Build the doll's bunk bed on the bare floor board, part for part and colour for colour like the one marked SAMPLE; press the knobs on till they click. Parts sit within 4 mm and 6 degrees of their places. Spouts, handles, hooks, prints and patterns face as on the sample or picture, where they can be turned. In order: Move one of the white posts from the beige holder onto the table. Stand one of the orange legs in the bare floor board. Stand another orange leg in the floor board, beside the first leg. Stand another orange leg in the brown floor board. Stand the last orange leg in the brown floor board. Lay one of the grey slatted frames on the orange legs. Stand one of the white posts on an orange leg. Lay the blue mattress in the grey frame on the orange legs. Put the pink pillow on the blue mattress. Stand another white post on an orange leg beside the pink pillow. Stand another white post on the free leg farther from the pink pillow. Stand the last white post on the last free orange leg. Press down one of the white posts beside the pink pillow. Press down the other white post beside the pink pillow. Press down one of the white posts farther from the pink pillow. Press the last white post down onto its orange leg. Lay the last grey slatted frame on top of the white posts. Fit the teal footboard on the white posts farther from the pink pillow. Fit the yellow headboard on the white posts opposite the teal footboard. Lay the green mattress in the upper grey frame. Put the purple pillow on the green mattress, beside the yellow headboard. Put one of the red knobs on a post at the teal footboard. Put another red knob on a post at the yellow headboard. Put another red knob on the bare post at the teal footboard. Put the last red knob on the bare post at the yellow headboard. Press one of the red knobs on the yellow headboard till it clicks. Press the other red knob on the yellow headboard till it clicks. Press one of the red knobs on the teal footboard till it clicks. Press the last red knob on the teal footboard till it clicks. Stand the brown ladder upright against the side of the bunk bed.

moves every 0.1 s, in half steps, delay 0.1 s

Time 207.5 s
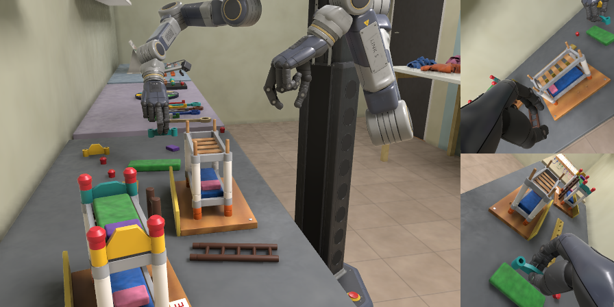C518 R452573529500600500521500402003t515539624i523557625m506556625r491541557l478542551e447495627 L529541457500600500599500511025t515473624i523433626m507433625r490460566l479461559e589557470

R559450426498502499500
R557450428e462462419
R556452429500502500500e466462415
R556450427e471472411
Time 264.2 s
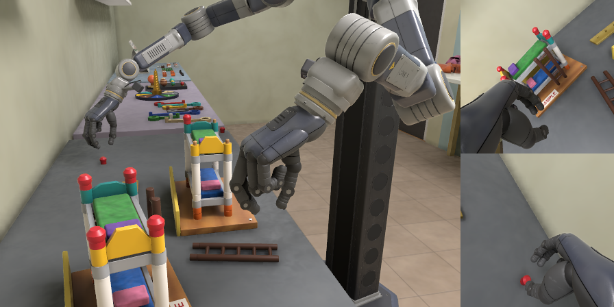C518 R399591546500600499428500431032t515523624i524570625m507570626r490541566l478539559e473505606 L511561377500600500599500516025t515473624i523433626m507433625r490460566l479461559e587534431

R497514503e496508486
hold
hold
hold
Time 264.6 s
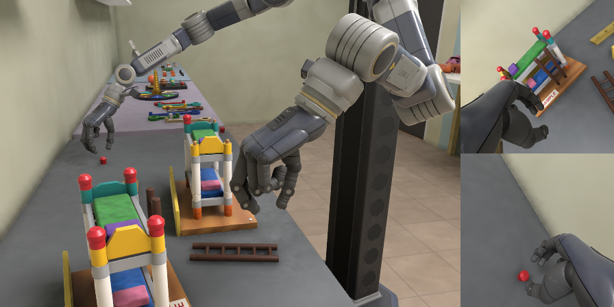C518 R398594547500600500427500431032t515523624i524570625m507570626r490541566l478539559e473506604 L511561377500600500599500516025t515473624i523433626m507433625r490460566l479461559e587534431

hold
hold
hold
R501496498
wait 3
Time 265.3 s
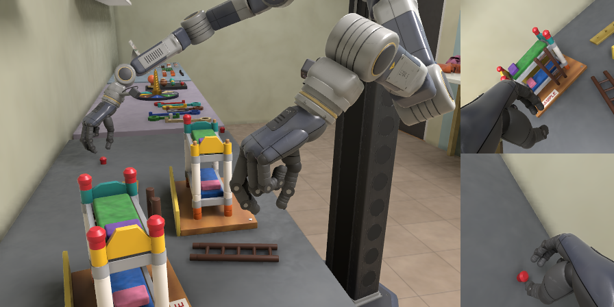C518 R398593546500600500427500431032t515523624i524570625m507570626r490541566l478539559e473506604 L511561377500600500599500516025t515473624i523433626m507433625r490460566l479461559e587534431

R506508502
R509520502
R507528504
R504528501501500498500
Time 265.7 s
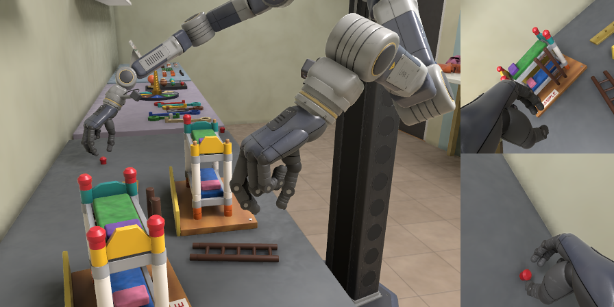C518 R399596547500600500427500431032t515523624i524570625m507570626r490541566l478539559e473507604 L511561377500600500599500516025t515473624i523433626m507433625r490460566l479461559e587534431

R503524500
R503520500
R502510501
hold
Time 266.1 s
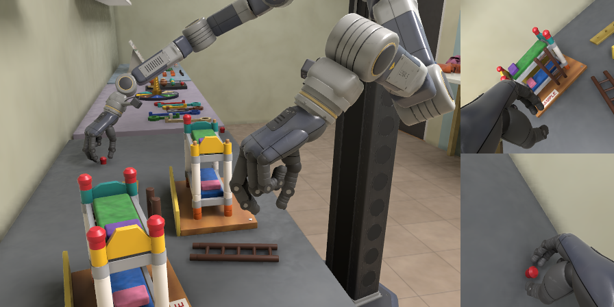C518 R399602547501600501427501431032t515523624i524570625m507570626r490541566l478539559e474512601 L511561377500600500599500516025t515473624i523433626m507433625r490460566l479461559e587534431

hold
Rt500504500i500496500m500495500
Rt500512500i500488500m500488500
Rt500509500i500491500m500491500
Rt501505499i499498500m500497499
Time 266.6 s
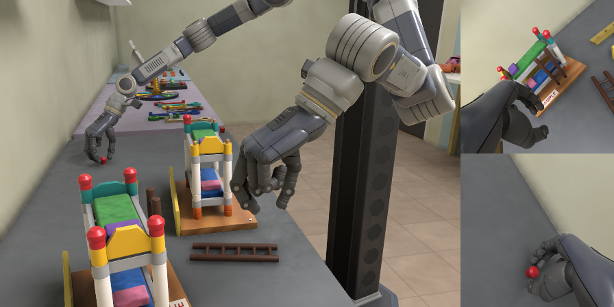C518 R399602547500600501427501431016t515531625i524562626m507562626r490541566l478539559e474512601 L511561377500600500599500516025t515473624i523433626m507433625r490460566l479461559e587534431

Rt501507498i499499499m500497498r500500497l501500497
Ri499498499
R503496500i499495499m499495499r500500497
R504486498t500506499r500500497l501500498
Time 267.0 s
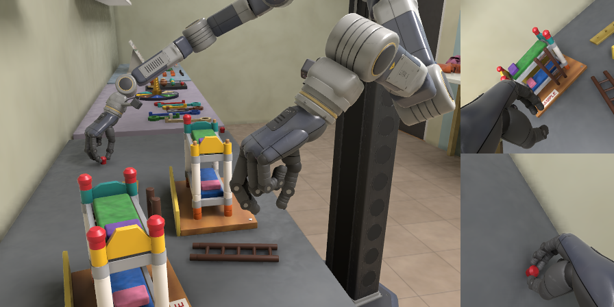C518 R399601547500600501427501431015t515532624i524563625m507562625r490541563l479539557e474512601 L511561377500600500599500516025t515473624i523433626m507433625r490460566l479461559e587534431

R505474497l500500498
R517470483500494500500m500497499r500500497l500500498
R532470467500490500500t500507498i500497499r500500497l500501498e491470511
R547468446500484500500e486464507
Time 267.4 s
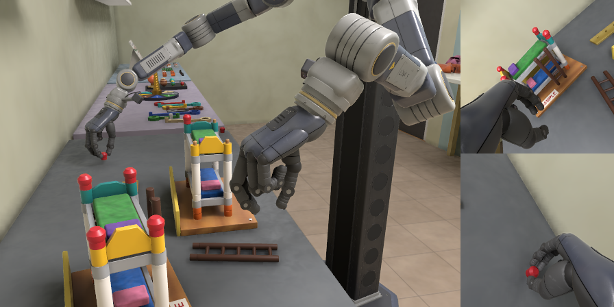C518 R401597544500600501429501429014t515532624i523562625m506561625r490540560l479539554e474509603 L511561377500600500599500516025t515473624i523433626m507433625r490460566l479461559e587534431

R556462432500480500500e484462500
R561460426498478499500r500501499l500501499e484458494
R564458423498476499500
R564458423500476500500
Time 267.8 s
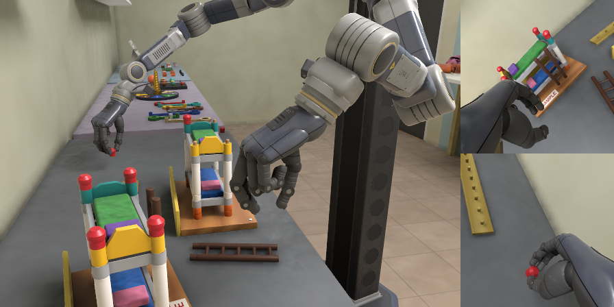C518 R415588527500600500443500418014t515532624i524562625m506561626r490541558l479541553e469498603 L511561377500600500599500516025t515473624i523433626m507433625r490460566l479461559e587534431

R564458423500478500500t499506498r499501499
R564458423500478500500e484468470
R564458423498476499500e483468464
R563460425498476499500
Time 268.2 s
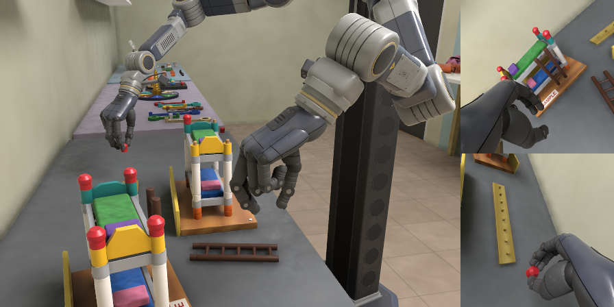C518 R428579510500600500458500409014t514532624i524562625m506561626r490542558l478541552e465490597 L511561377500600500599500516025t515473624i523433626m507433625r490460566l479461559e587534431

R564460426500478500500
R563458425500478500500e488478455
R564458423498476499500e489482448
R564458423498476499500
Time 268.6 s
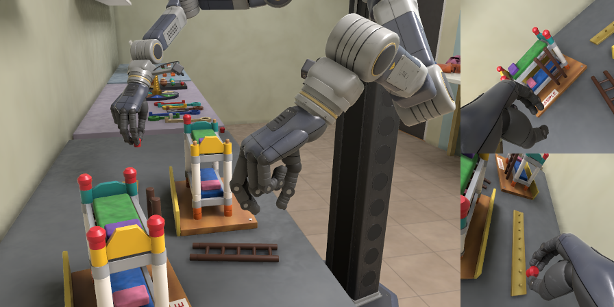C518 R442570493500600500474500403014t514532624i524562625m506561626r490542558l478541552e463484587 L511561377500600500599500516025t515473624i523433626m507433625r490460566l479461559e587534431

R563458425500478500500
R564460426500478500500e496490441
R564460426498478499500e499490441
R563458425497476500500e501494440
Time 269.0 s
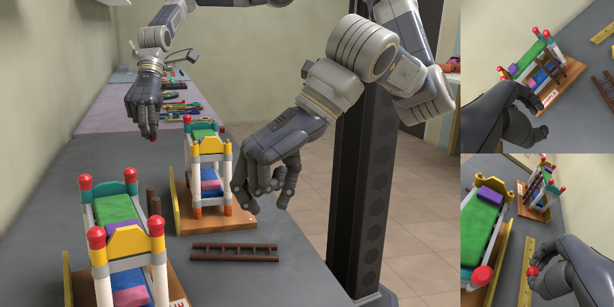C518 R456561476501600500491500400014t514532624i524562625m506561626r490542558l478541552e462481575 L511561377500600500599500516025t515473624i523433626m507433625r490460566l479461559e587534431

R561458426499476502500e504494435
R563458425500478500500 Le500498500
R563458425500478500500
R562460429500478500500
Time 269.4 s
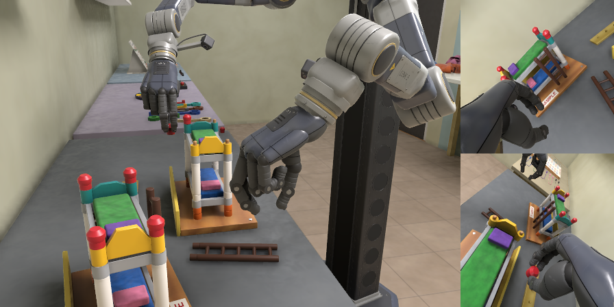C518 R467553461500600500507500400014t514532624i524562625m506561626r490542558l478541552e463479564 L511560377500600500599500516025t515473624i523433626m507433625r490460566l479461559e587535431

R558466436498480499500
R546470447498484499500
R536480462500488500500
R520496480499492502500
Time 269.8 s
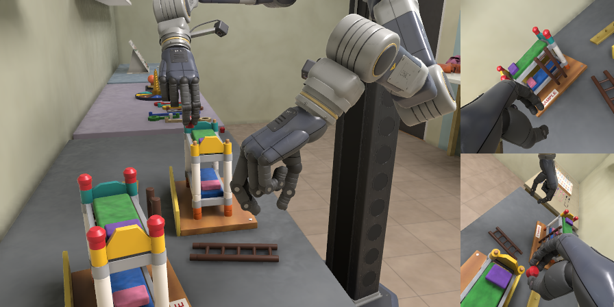C518 R479547448501600501520500402014t514532624i524562625m506561626r490542558l478541552e467480550 L511561377500600500599500516025t515473624i523433626m507433625r490460566l479461559e587534431

R508510494
R502512501
R500508503
hold
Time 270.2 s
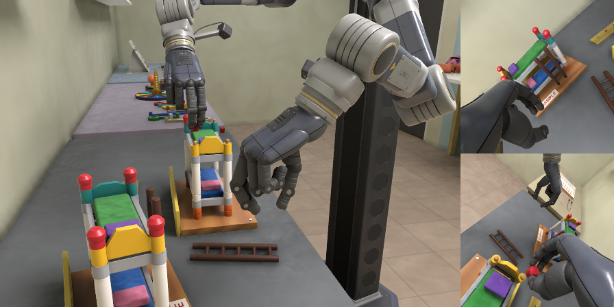C518 R480549446500600500523500403014t514532624i524562625m506561626r490542558l478541552e468482547 L511561377500600500599500516025t515473624i523433626m507433625r490460566l479461559e587534431

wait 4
R502498504
hold
hold
R500506506e500500503
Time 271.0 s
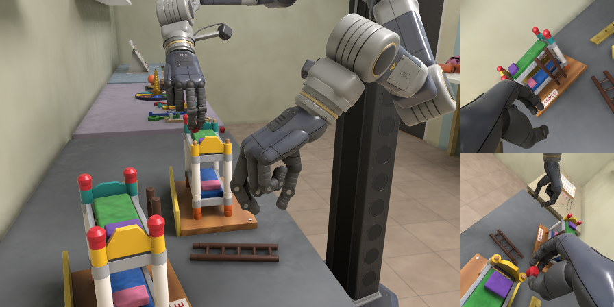C518 R480549446500600500523500403014t514532624i524562625m506561626r490542558l478541552e468482547 L511561377500600500599500516025t515473624i523433626m507433625r490460566l479461559e587534431

R502512507497500500500e499504504
R502514507496500502500
R502514507
R500512506
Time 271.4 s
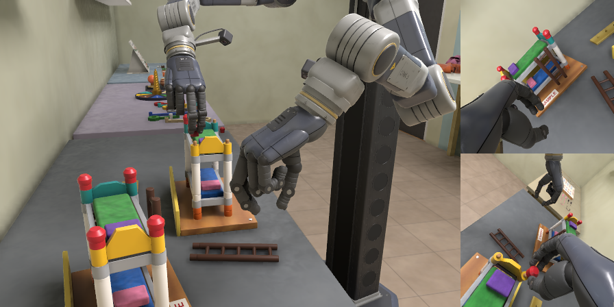C518 R480552446499600498523498403014t514532624i524562625m506561626r490542558l478541552e468483548 L511561377500600500599500516025t515473624i523433626m507433625r490460566l479461559e587534431

R502512504
R500514503
R500514503
R502508504
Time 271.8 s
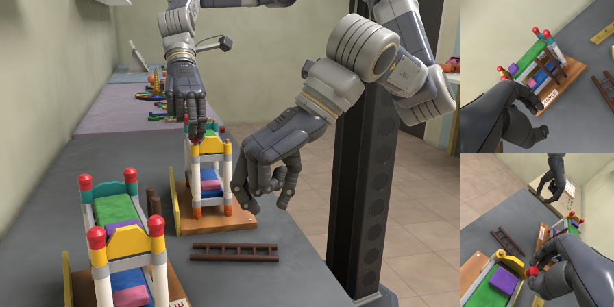C518 R480555447499600498523498403014t514532624i524562625m506561626r490542558l478541552e468485548 L511561377500600500599500516025t515473624i523433626m507433625r490460566l479461559e587534431

hold
R503498503499500502500
R502498501
R500498503
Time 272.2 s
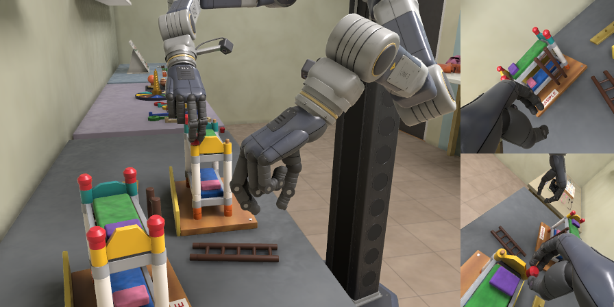C518 R480555446499600498523498403014t514532624i524562625m506561626r490542558l478541552e468485548 L511561377500600500599500516025t515473624i523433626m507433625r490460566l479461559e587534431

Rt501505499i500498499m500497499
Rt500502500i500499500m500499500
Rt500499500i500501500m500501500
Rt500498500i500502500m500502500
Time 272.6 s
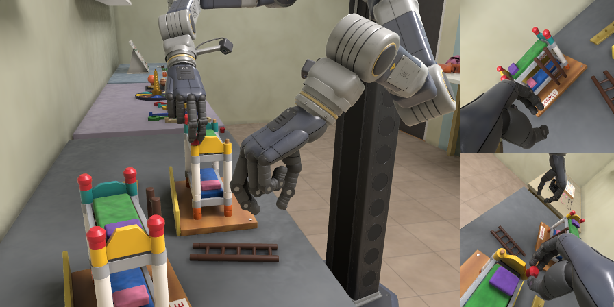C518 R480555447499600498523498403016t514531624i524562625m506562626r490542558l478541552e468485548 L511561377500600500599500516025t515473624i523433626m507433625r490460566l479461559e587534431

Rt500497500i500504500m500504500
Rt500496500i500505500m500505500
Rt500496500m500505500r500498503l500500502
Rt501497500r501497504
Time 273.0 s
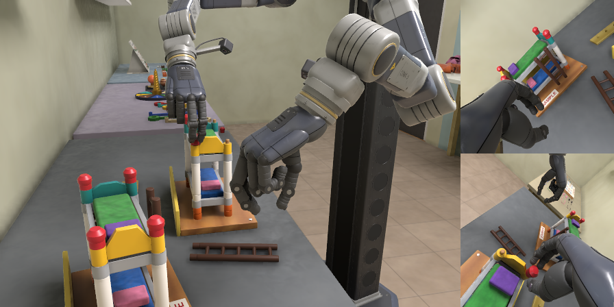C518 R480555447499600498523498403023t514528624i524566625m506566626r490542558l478541553e468485548 L511561377500600500599500516025t515473624i523433626m507433625r490460566l479461559e587534431

Rr500499506l500498505
Rt501499500i500501500
R500496503r500501503l501499504
R500480503r500500502
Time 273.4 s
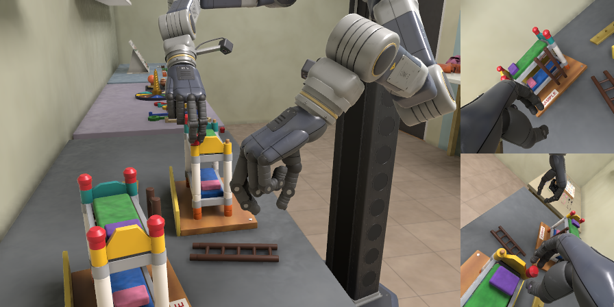C518 R480555447499600498523498403027t515526624i524568625m506568626r490540563l478539557e468485548 L511561377500600500599500516025t515473624i523433626m507433625r490460566l479461559e587534431

R502462504t500497500i500502500m500502499r500500502l501500502
R504450514l500500501e494468510
R505448531500498500500t500498500m500502500e488464526
R506468561500496500500e483474554
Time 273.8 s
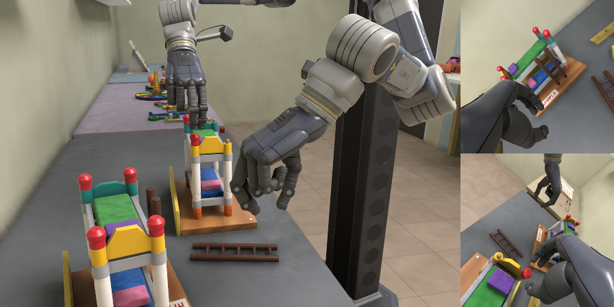C518 R480546449499600498523498403032t515523624i524570625m506570625r490540566l479539559e466479552 L511561377500600500599500516025t515473624i523433626m507433625r490460566l479461559e587534431

R509492584501496498500e480486575
R510506601501494498500e482492585
R509512609501494498500e486498589
R511514610500494500500e493502597
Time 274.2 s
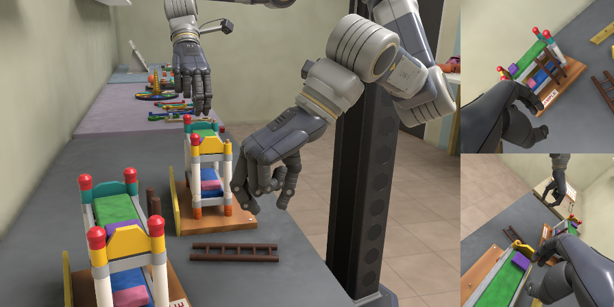C518 R482546467499600498527498404032t515523624i524570625m506571626r490540566l479539559e463476565 L511561377500600500599500516025t515473624i523433626m507433625r490460566l479461559e587534431

R512514611500494500500e500502598
R512514611501494498500e507502599
R511512610501494498500e515506595
R511516610503494500500e521508601
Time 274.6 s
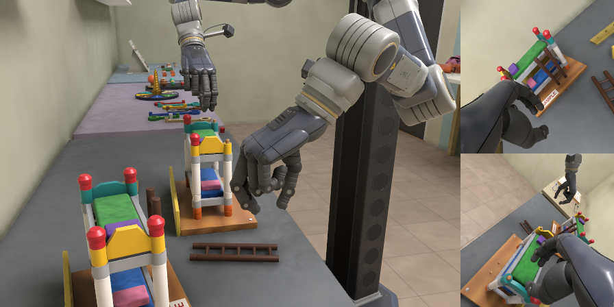C518 R484549490500600498531498405032t515523624i524570625m506571626r490540566l479539559e463476587 L511561377500600500599500516025t515473624i523433626m507433625r490460566l479461559e587534431

R511514610503494500500e530512600
R511514610501494498500e540512601
R512516611501494498500e550514601
R511514610503494500500e559508596
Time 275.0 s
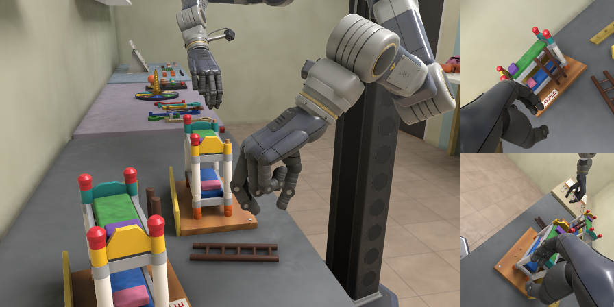C518 R486552517500600498535499406032t515523624i524570625m506571626r490540566l479539559e473478615 L511561377500600500599500516025t515473624i523433626m507433625r490460566l479461559e587534431

R512516608503494500500e569510591
R510522607501494498500e578516587
R510530604501494498500e584520578
R508542597502494501500e581520565
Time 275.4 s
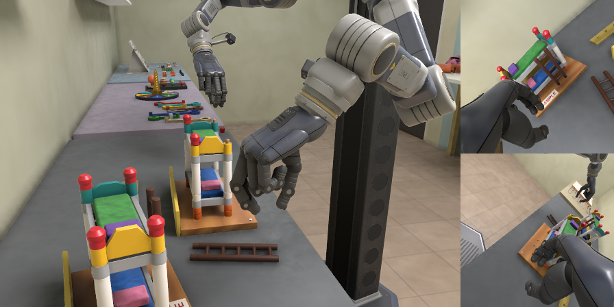C518 R489557540500600499539499408032t515523624i524570625m506571626r490540566l479539559e490482635 L511561377500600500599500516025t515473624i523433626m507433625r490460566l479461559e587534431

R508554589502494501500e571524546
R507562572e555524532
R507566553501498498500
R504570541503498500500
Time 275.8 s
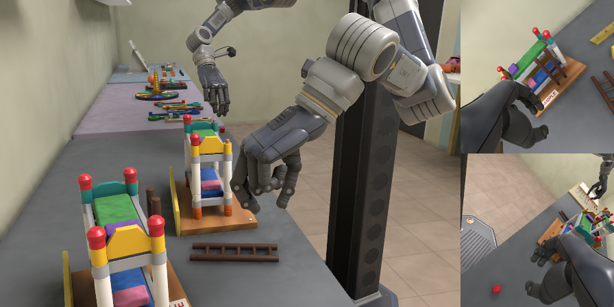C518 R490571556500600499542499409032t515523624i524570625m506571626r490540566l479539559e503488643 L511561377500600500599500516025t515473624i523433626m507433625r490460566l479461559e587534431

R502572531
R503576521500498500500e505542494
R503576515
R502562507
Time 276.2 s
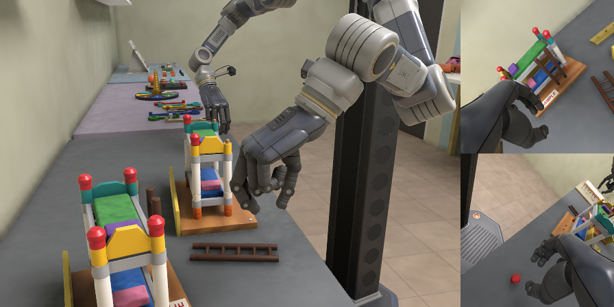C518 R490587561501600500543499410032t515523624i524570625m506571626r490540566l479539559e506497642 L511561377500600500599500516025t515473624i523433626m507433625r490460566l479461559e587534431

R500544503502500501500
R502524501
hold
hold
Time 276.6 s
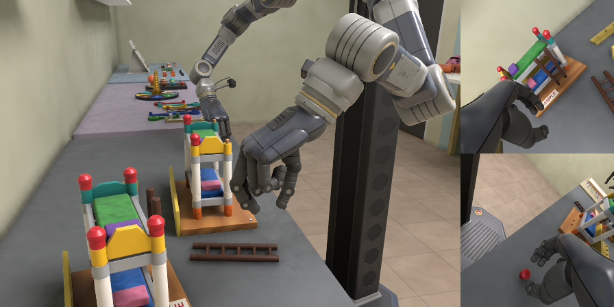C518 R490593561500600500543500410032t515523624i524570625m506571626r490540566l479539559e506501641 L511561377500600500599500516025t515473624i523433626m507433625r490460566l479461559e587534431

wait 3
R501500498
hold
hold
R500498500
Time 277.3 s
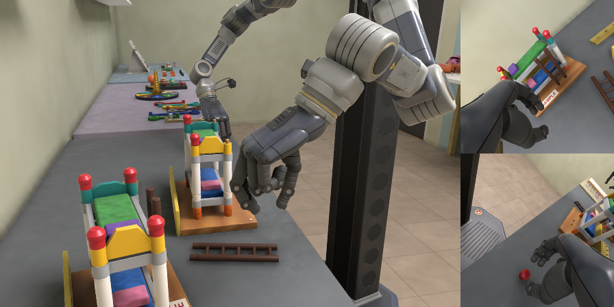C518 R490593561500600500543500410032t515523624i524570625m506571626r490540566l479539559e506501641 L511561377500600500599500516025t515473624i523433626m507433625r490460566l479461559e587534431

hold
R502500501
R503510500
R503520500
R503526500
R503528500
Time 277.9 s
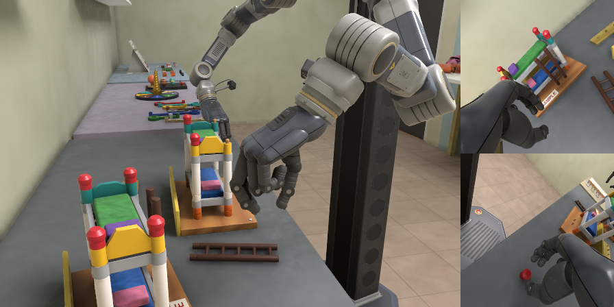C518 R490596561500600500543500410032t515523624i524570625m506571626r490540566l479539559e506503640 L511561377500600500599500516025t515473624i523433626m507433625r490460566l479461559e587534431

R503524500
R503518500e498512493
R502510501499500502500e498504496
R500504500
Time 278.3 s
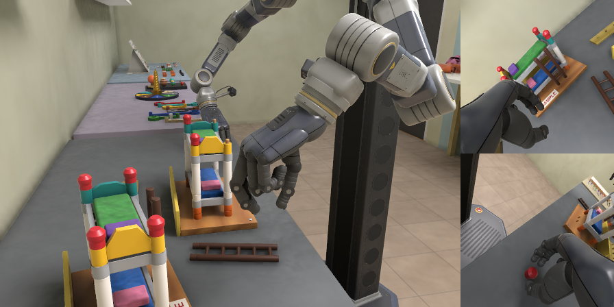C518 R491601561500600500543500410032t515523624i524570625m506571626r490540566l479539559e506507639 L511561377500600500599500516025t515473624i523433626m507433625r490460566l479461559e587534431

hold
Rt500504500i500496500m500495500
R502498501t500512500i500488500m500488500
Rt500507500i500493500m500494500
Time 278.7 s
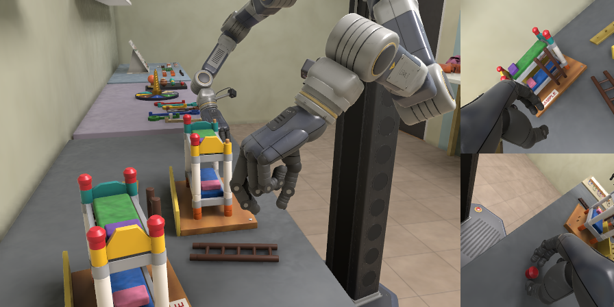C518 R491602560500600500543500410028t515525624i524568625m506568626r490540566l479539559e506507639 L511561377500600500599500516025t515473624i523433626m507433625r490460566l479461559e587534431

Rt501505499i499498499m500498499r500500499l500500499
Rt501507498i499498499m500497498r500500497l501500497
hold
R502496501t500504499m500497499r500500497
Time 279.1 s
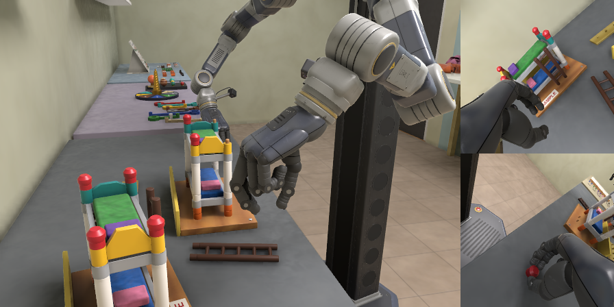C518 R491601560500600500543500410015t515532624i524563625m506562625r490540564l479539558e506507639 L511561377500600500599500516025t515473624i523433626m507433625r490460566l479461559e587534431

R502482501r500500497l500500498
R501462498l500500498
R501436487500502500500t500504499r500500497l500500498
R501418474500506500500r500501498l500501498e479448509
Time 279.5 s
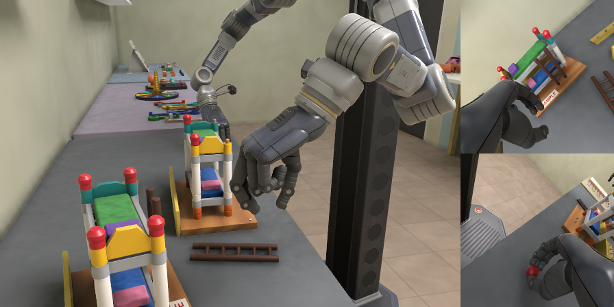C518 R491596560500600500543500410015t515532624i524563625m506562625r490540561l479539555e505502640 L511561377500600500599500516025t515473624i523433626m507433625r490460566l479461559e587534431

R501414453500510500500t500505499r500501498
R500422433498512499500
R497432418498514499500r500501498l500501499
R498440411500516500500i499497499e424472453
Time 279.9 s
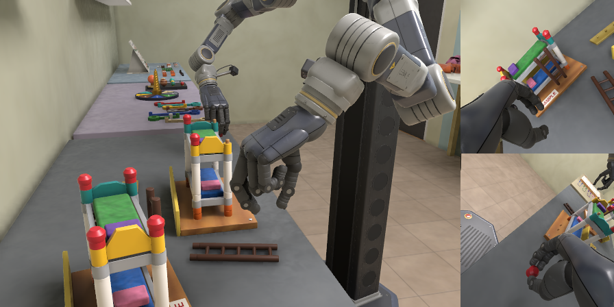C518 R490578548500600500536500407015t515532624i524563625m506562625r490541559l478540553e496493637 L511561377500600500599500516025t515473624i523433626m507433625r490460566l479461559e587534431

R498444408500516500500e419472441
R499444406500518500500
R501444408500518500500
R499444409497518500500
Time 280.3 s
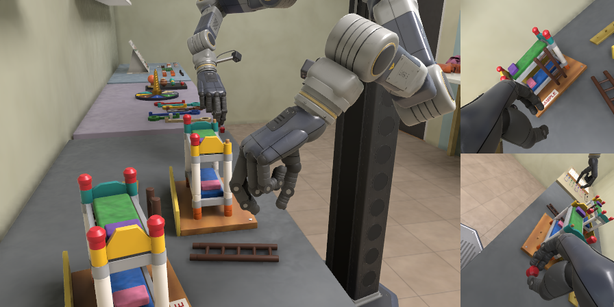C518 R489566528500600501524501403015t515532624i523562625m506562625r490542558l478541553e479488623 L511561377500600500599500516025t515473624i523433626m507433625r490460566l479461559e587534431

R498444411497518500500
R498444411500518500500e450492417
R498446411500518500500e454488413
R500448415498516499500e464490413
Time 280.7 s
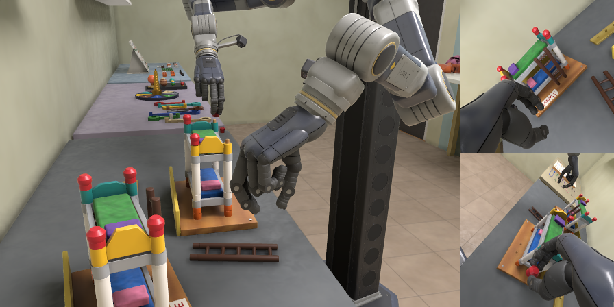C518 R489554508500600500512500401015t515532624i523562625m506562625r490542558l478541553e468486606 L511561377500600500599500516025t515473624i523433626m507433625r490460566l479461559e587534431

R499458431498514499500e474486430
R501470450499510502500e483492446
R501492474499506502500e492502469
R501510493
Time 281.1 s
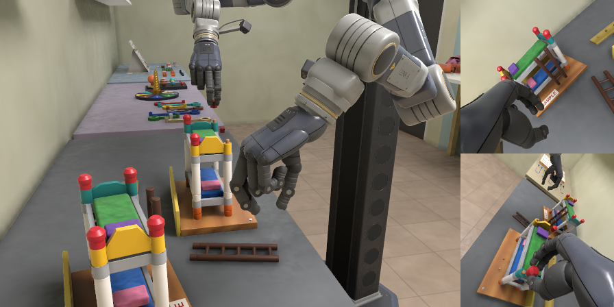C518 R489546494500600500503500400015t515532624i523562625m506562625r490542558l478541553e464484594 L511561377500600500599500516025t515473624i523433626m507433625r490460566l479461559e587534431

R500514500
R500510503
hold
hold
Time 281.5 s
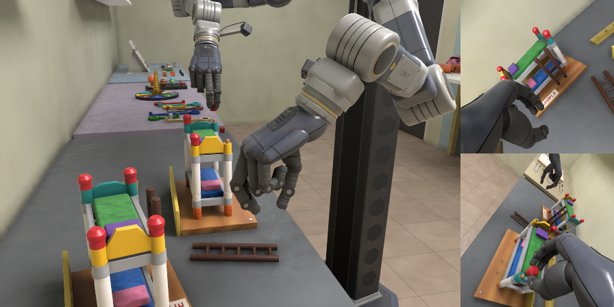C518 R488548493500600500502500400015t515532624i523562625m506562625r490542558l478541553e464485593 L511561377500600500599500516025t515473624i523433626m507433625r490460566l479461559e587534431

hold
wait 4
R503506505
R503512505498500499500
R503516505
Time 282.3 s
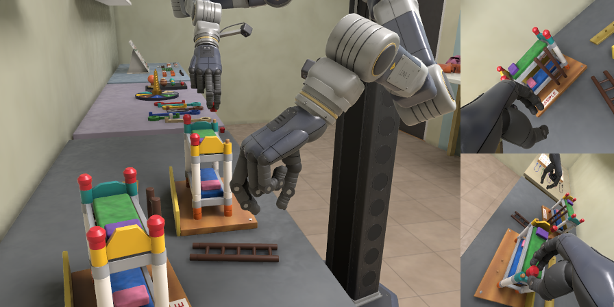C518 R489549493500600500502500400015t515532624i523562625m506562625r490542558l478541553e464487594 L511561377500600500599500516025t515473624i523433626m507433625r490460566l479461559e587534431

R503516505497500500500
R503514503
R503512503t499505499i500498500m500497499r500501500
R500514503
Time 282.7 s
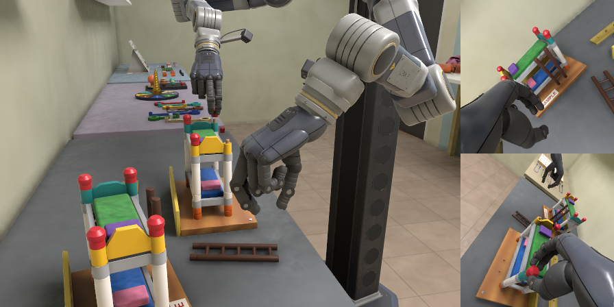C518 R489553494500600498502498400015t515532624i523562625m506562625r490542558l478541553e465489595 L511561377500600500599500516025t515473624i523433626m507433625r490460566l479461559e587534431

R500514503
R502508501
R502502501t500503499
Rr500499501
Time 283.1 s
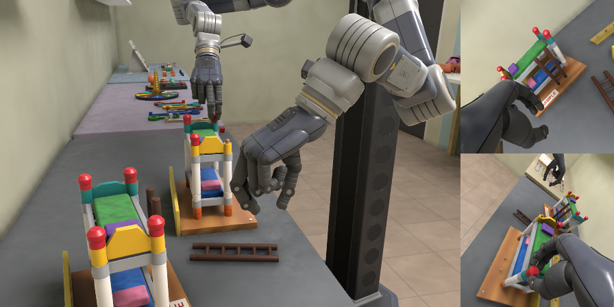C518 R489555494500600498502498400015t514532624i524563625m506562625r490542558l478541553e465491595 L511561377500600500599500516025t515473624i523433626m507433625r490460566l479461559e587534431

Rl501500501
Rt500503500m500498500
Rt500501500i500499500m500499500r500501500l500500501
Rt500499500i500501500m500501500r500501499l499500499
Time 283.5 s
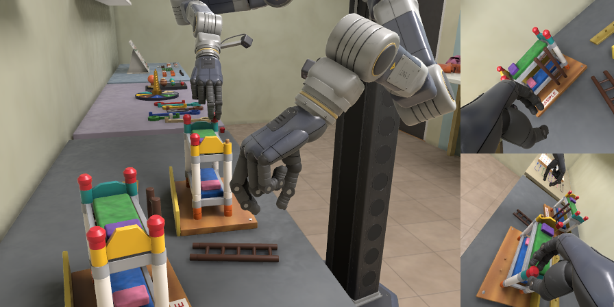C518 R489555494500600498502498400015t514531624i524562625m506562625r490542559l479541553e465491595 L511561377500600500599500516025t515473624i523433626m507433625r490460566l479461559e587534431

Rt500498500i500503500m500503500
Rt500497500i500504500m500504500l500500499
Rt500496500i500505500m500505500
Rt501496500i500504500r500500502l501499502
